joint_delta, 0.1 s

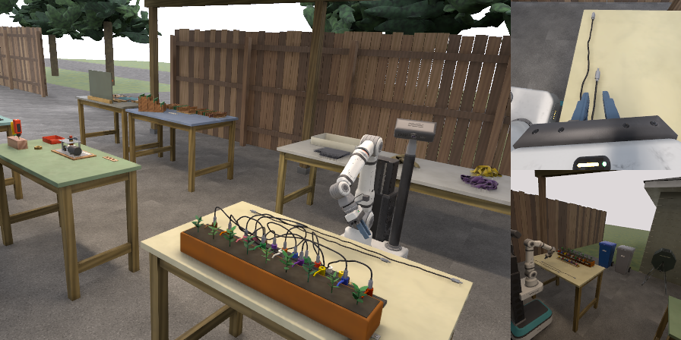R joints -5 -3 123 42 72 65, 385 171 98, -13 63 -77, 98 21 1, 25. Torso joints 307. Base. Camera 1868 740 816, -74 -61 -29, -65 76 6

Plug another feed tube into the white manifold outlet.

R513498561580463462500
